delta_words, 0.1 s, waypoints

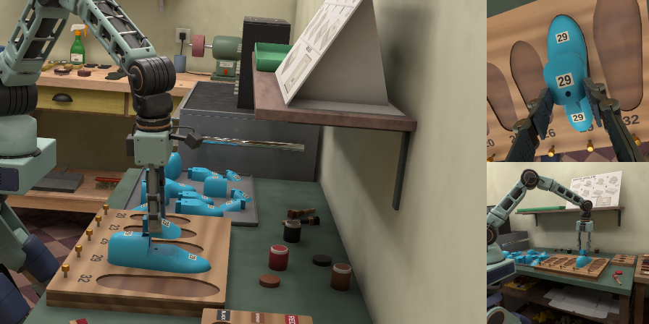R -136 437 1168, 6 99 10, -1 10 -99, 45. Base. Camera 573, 2 26 97, 100 -8 0

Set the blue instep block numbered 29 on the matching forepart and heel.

R down 8 tipaway 0 close 8 B500500500
